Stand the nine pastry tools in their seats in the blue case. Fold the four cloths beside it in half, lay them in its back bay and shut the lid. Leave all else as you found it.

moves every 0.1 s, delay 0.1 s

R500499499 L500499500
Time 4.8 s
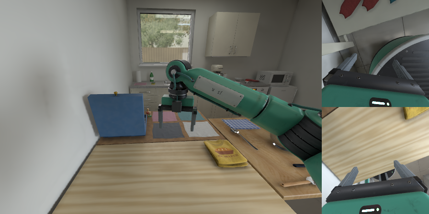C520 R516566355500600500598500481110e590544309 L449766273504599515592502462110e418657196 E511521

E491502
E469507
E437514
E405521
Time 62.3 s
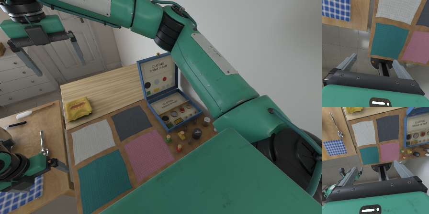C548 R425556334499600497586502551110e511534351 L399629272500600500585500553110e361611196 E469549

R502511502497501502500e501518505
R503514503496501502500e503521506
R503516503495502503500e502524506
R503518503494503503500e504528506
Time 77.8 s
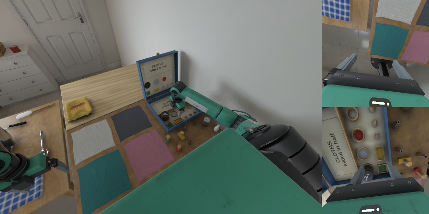C548 R534674385505600503551500414069e603622321 L399629272500600500585500553110e360611195 E469549

R542500493502500497500e532484487
R543499493501500497500e531482487
R543499493501500497500
R542499493502500497500
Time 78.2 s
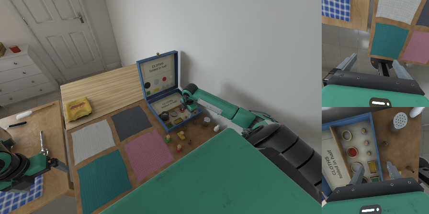C548 R550674383509599506552500414069e614616316 L399629272500600500585500553110e360611196 E469549

R542499493502500497500
R542500493501500497500
R541502492501500498500e523476487
R537505492
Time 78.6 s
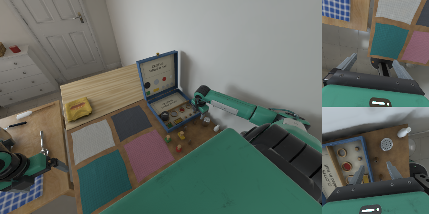C548 R571674380514599508552500414069e630601309 L399629272500600500585500553110e360611196 E469549

R531508491
R524507493
R517506494500500499500
R509502496
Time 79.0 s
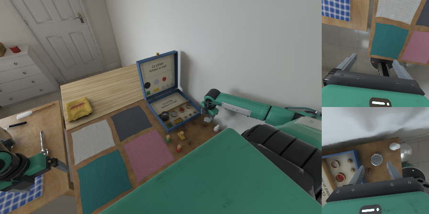C548 R583677377514599509552500414069e634595306 L399629272500600500585500553110e360611196 E469549

hold
hold
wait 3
R499499498
hold
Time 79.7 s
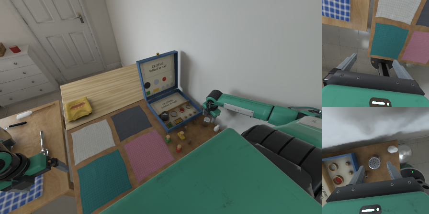C548 R585678376515599509552500414069e635594305 L399629272500600500585500553110e360611196 E469549

hold
hold
Re498512494
Re494528485
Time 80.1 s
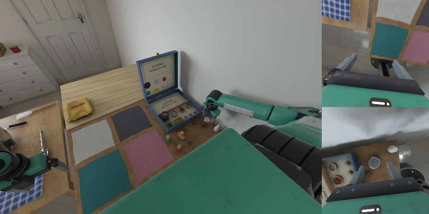C548 R585678376515599509552500414069e635596304 L399629272500600500585500553110e360611196 E469549

Re489539479
R500499499e485542479
Re481542480
R500499500501500500500e478541481
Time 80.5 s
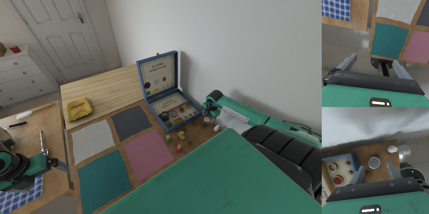C548 R585678376514599508552500414069e629613295 L399630272500600500585500553110e360611196 E469549

Re475539483
Re473537485
R500498499e470535487
Re467533489
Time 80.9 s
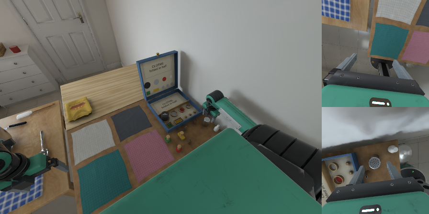C548 R585678376514599509552500414069e617630287 L399629272500600500585500553110e360611196 E469549

Re465531491
Re464528493
Re462526494
R501499499e466521496
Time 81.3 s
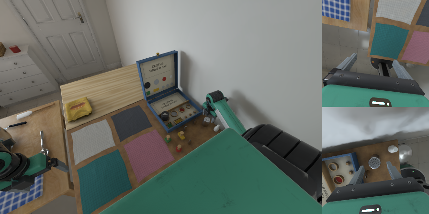C548 R585678376514599509552500414069e602642283 L399629272500600500585500553110e360611196 E469549

Re480511499
hold
hold
R501505501e504498502
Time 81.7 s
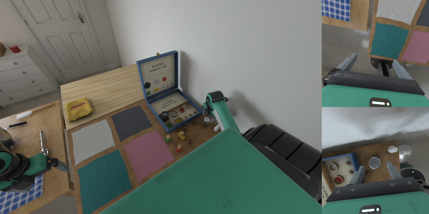C548 R585678376514599509552500414069e597645283 L399630272500600500585500553110e360611196 E469549

R501510502500500499497e507496502
R502515502e511493502
R502519502e514492502
R501519502e515491503
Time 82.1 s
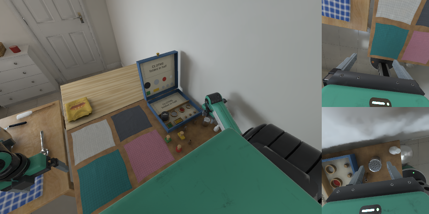C548 R586685377515598509552499414069e601643283 L399630272500600500585500553110e360611196 E469549

R501517501e514491503
R501513500e511492503
R500509499e508494502
hold
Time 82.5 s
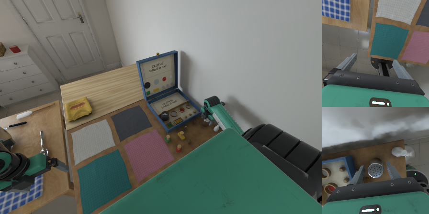C548 R586691378515598509552500414066e606639285 L399629272500600500585500553110e360611196 E469549

hold
R500499499
hold
R500499499500501500494
hold
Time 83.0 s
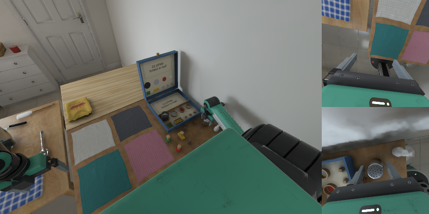C548 R586691378515598509551500414060e607639285 L399630272500600500585500553110e360611196 E469549

R500499499501500500494
hold
R500499499500500500494
hold
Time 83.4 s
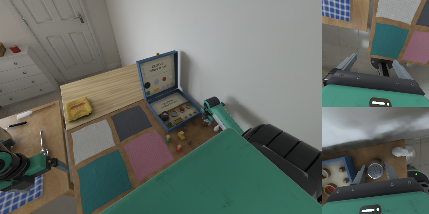C548 R586691378515598509551500414048e607639284 L399630272500600500585500553110e360611196 E469549

R500499499500500500494
hold
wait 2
R500490499500500500494e509492505
R500479498e519484509
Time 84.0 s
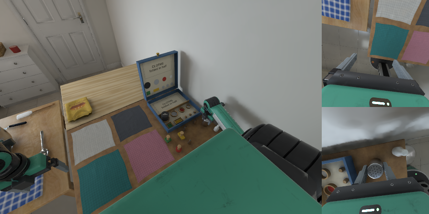C548 R586691378515598509551500414047e608638285 L399630272500600500585500553110e360611196 E469549

R499468498e526476512
R496463499e528471516
R490467502e523471522
R482476506e515474527
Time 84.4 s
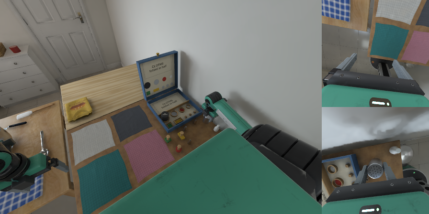C548 R584678378516598509551500414047e619626291 L399630272500600500585500553110e360611196 E469549

R472487510e505479532
R466495513e492491532
R463498514e482501530
R462499514e480501530
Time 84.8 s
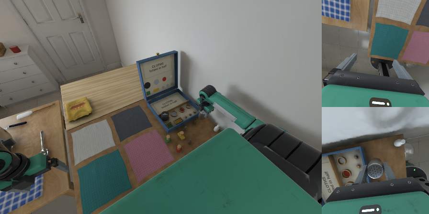C548 R572673383516598509551500414047e617621305 L399630272500600500585500553110e360611196 E469549

R463499514e476503528
R463498514e475503527
R462498514e474501527
R462498515e474499528
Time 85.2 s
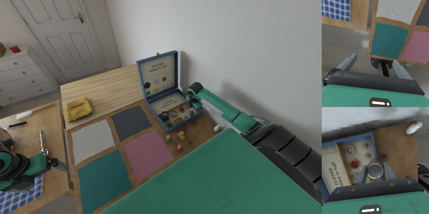C548 R555673390516598509551500414047e607622317 L399629272500600500585500553110e360611196 E469549

R463499515e472498527
R463499514e469502523
R464500513e470499523
R466502512e471498521
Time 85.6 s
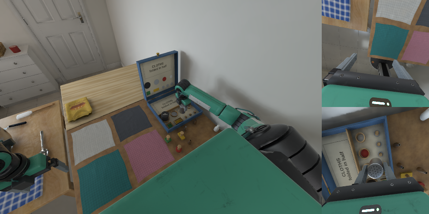C548 R541673396516598509551500414047e598622325 L399629272500600500585500553110e360611195 E469549

R476508510
R485515505
R493516502
R498513500
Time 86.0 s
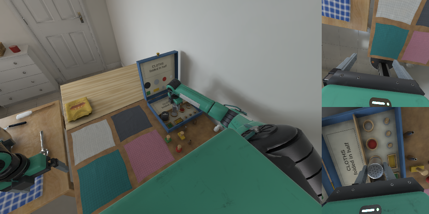C548 R529679400515598509551500414047e587623330 L399630272500600500585500553110e361611195 E469549

R501508499
hold
hold
hold
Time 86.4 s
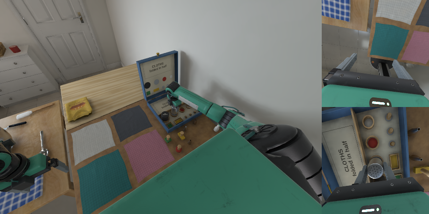C548 R529682401515598509551500414047e587623330 L399630272500600500585500553110e360611195 E469549

R500500499
R501502498
R501504498
R501504498
R501504498
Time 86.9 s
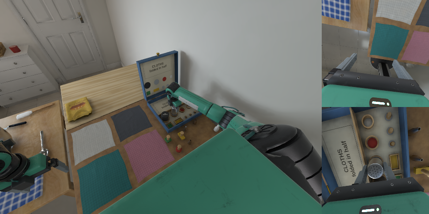C548 R529683400515598509551500414047e587624330 L399630272500600500585500553110e360611195 E469549

R500504498
R500504498
R500504498
R500504499
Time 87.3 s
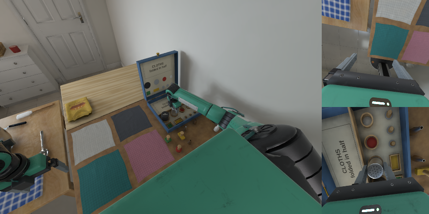C548 R530686400515598509551500414047e587624329 L399630272500600500585500553110e361611195 E469549

R501504499
R501504499
R500505499
R500504499
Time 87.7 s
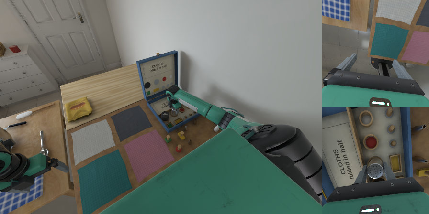C548 R530688400515598509551500414047e586625329 L399630272500600500585500553110e360611195 E469549

R500504500
R500499499
hold
hold
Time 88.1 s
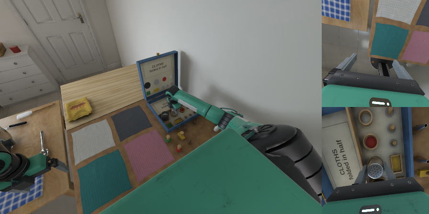C548 R529689400515598509551500414047e586625329 L399630272500600500585500553110e361611196 E469549

hold
R501499499
hold
R501499499500500500511
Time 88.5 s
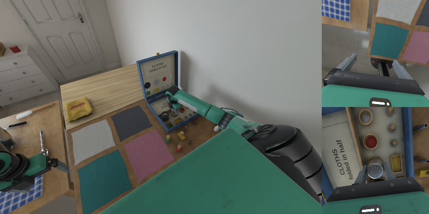C548 R530689400515598509551500414047e586625329 L399630272500600500585500553110e361611195 E469549

hold
hold
hold
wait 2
R500493499
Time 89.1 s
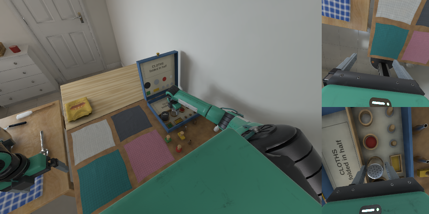C548 R530689400515598509551500414058e586625329 L399630272500600500585500553110e361611195 E469549

R500486499500500500497
R500480499
R499477499
R499476499500499500500
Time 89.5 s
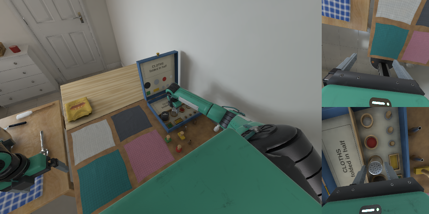C548 R529681400515598509551500414055e588623330 L399630272500600500585500553110e360611195 E469549

R500478499500499500497
R500483498
R500488499
R500494499e497502500
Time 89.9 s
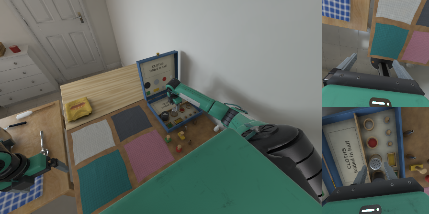C548 R529674400515598509552500414052e590620332 L399630272500600500585500553110e360611195 E469549

hold
hold
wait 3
R501499498
R502501496500500501500
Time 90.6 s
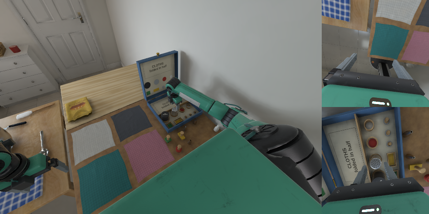C548 R529674399515598509552500414052e589621331 L399629272500600500585500553110e360611195 E469549

R505504494499499502500e501507493
R507506492e502511488
R510508488500499502500e505512484
R513509486500498502500e508514480
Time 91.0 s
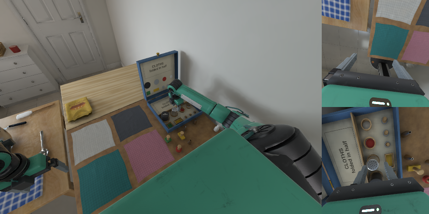C548 R531676397513599508553500415052e591623328 L399629272500600500585500553110e360611195 E469549

R518511484500498502500e509515477
R523511483500499502500e511515473
R528511482500500502500e513515470
R533511481e515514467
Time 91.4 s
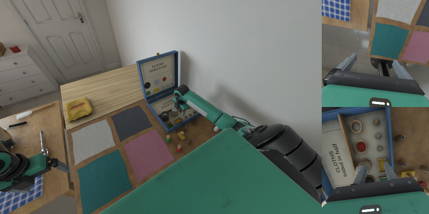C548 R540681390509599509555502416052e596630317 L399630272500600500585500553110e360611195 E469549

R538509480501500500500e516512464
R543507480502500499500e518510462
R548505479502501498500e518507461
R550502478502502496500e518504462
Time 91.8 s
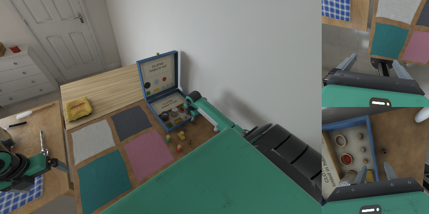C548 R557685382509599510554504416052e604635301 L399629272500600500585500553110e360611196 E469549

R551499479502501495500e518501463
R551497479502501495500e517499465
R550495480502502494500e516496467
R546493481502501494500e515495470
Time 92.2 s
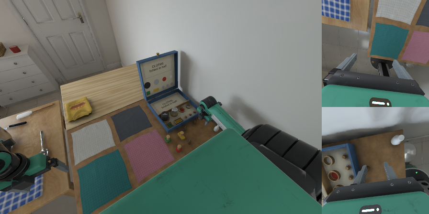C548 R580685372516598513553503415052e612635284 L399629272500600500585500553110e360611196 E469549

R541492483502501494500e513494474
R535492485502501494500e511494479
R528492489501501495500e508495484
R519494492501501497500e505496490
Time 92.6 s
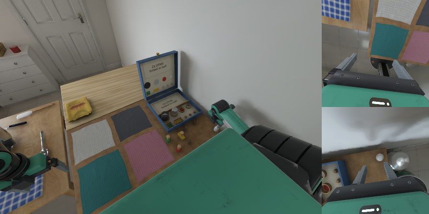C548 R597681366524596516552501415052e618633272 L399630272500600500585500553110e360611196 E469549

R511495495e503497494
R505498497500500499500e501499498
hold
hold
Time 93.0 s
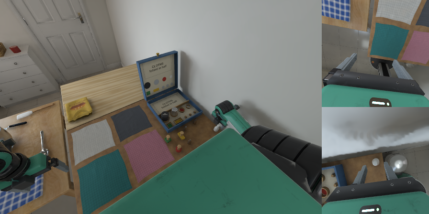C548 R601680364526595516551500414052e619632268 L399630272500600500585500553110e360611196 E469549

hold
hold
R501503499e503498502
R502509500500500500497e506494504
R502514501e509491506
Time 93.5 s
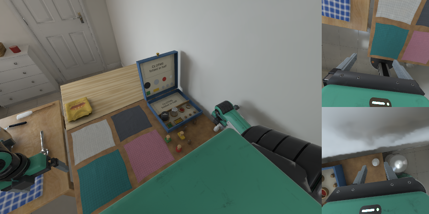C548 R601681364526595516551500414052e620631269 L399630272500600500585500553110e360611196 E469549

R502517502e511488508
R503519501e512487509
R503518501e510488509
R502516500e505494507
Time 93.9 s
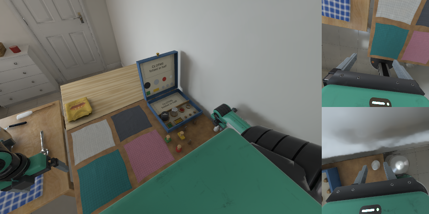C548 R603690365527595516551500414049e625626271 L399630272500600500585500553110e360611196 E469549

R501515500500500500497e503496506
R500511500e502497505
R500507500e500500503
R500504499e499501500
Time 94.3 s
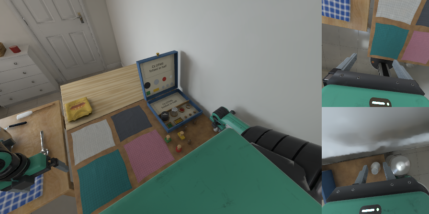C548 R603696366527595516551500414046e626624274 L399629272500600500585500553110e360611196 E469549

Re499501500
hold
hold
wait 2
R500499499500500500497
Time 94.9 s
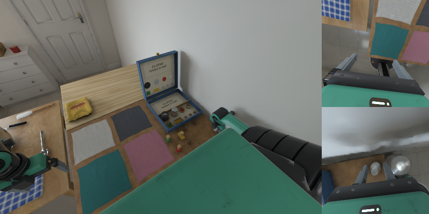C548 R603696366527595516551500414046e626624274 L399630272500600500585500553110e360611196 E469549

hold
R500499499500500500497
hold
R500499499500500500497
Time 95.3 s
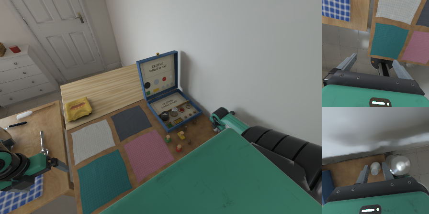C548 R603697365527595516551500414040e626624274 L399629272500600500585500553110e360611196 E469549

hold
R500499499500500500497
hold
R500499499501500500497
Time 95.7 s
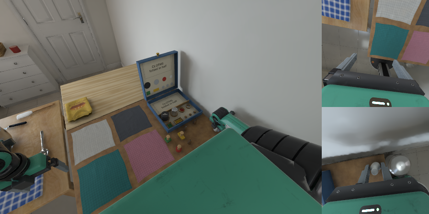C548 R603697365527595515551499414034e626624274 L399629272500600500585500553110e360611196 E469549

hold
R500499499500500500497
hold
R501499499500500500497
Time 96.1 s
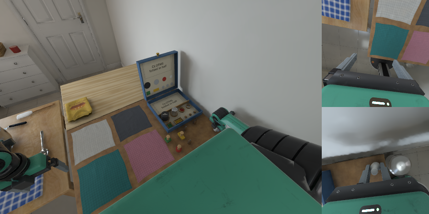C548 R603697366527595516551500414030e626624274 L399629272500600500585500553110e360611196 E469549

hold
R500499499
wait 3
R500490499
R499479499
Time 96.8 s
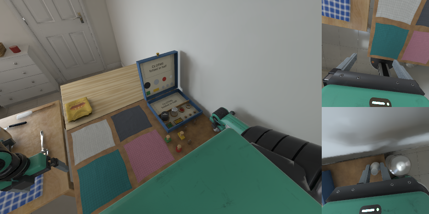C548 R603695365527595516551500414029e627623274 L399629272500600500585500553110e360611196 E469549

R498471499e506492501
R496467500e505493503
R491473508e501496512
R486482516e495501522
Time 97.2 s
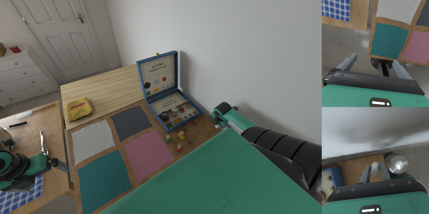C548 R602684366527595516551500414029e629621275 L399630272500600500585500553110e360611196 E469549

R480491523e490505529
R477496528e490500537
R477498530e491495540
R477498530
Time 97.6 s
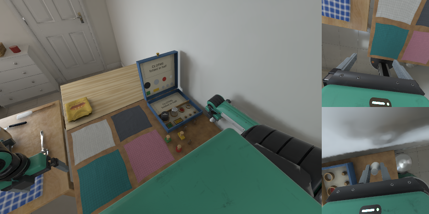C548 R592681379527595516551500414029e625620291 L399630272500600500585500553110e360611196 E469549

R476498529
R476498528e483498535
R477498528
R477498529
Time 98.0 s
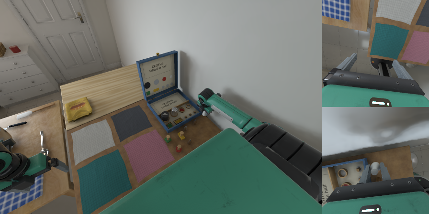C548 R583681391527595516551499414029e619621302 L399630272500600500585500553110e360611196 E469549

R475498529e477500531
R476498529e476498532
R477498529e474499529
R476498529e473496529
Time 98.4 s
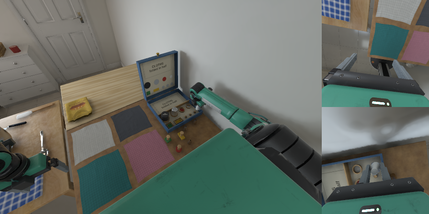C548 R571681406527595515551499414029e606621319 L399629272500600500585500553110e360611195 E469549

R477498529e471497527
R479500526e472497525
R483507519e478496520
R489511513e482498513
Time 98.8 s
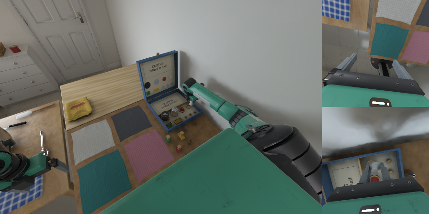C548 R563681416527595515551499414029e597619328 L399630272500600500585500553110e360611195 E469549

R495514506
R499513500
R501507498
R500502498
